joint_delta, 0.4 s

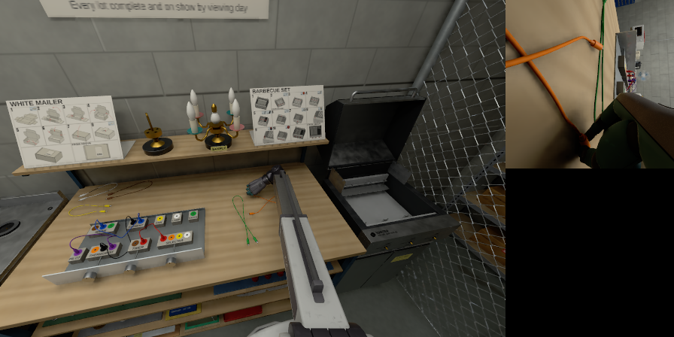R joints 14 78 298 52 -89 -162, 823 -17 13, 55 40 -74, -60 80 -2, 0, tips 14 41 122, 16 62 122, 6 37 84, -8 30 74, -16 31 65. Torso joints 692. Base. Camera 38 151 825, 77 -18 -61, -23 -97 0

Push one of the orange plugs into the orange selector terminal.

R500509497499495507501t500507498i500497499m500498495r500498494l500499495
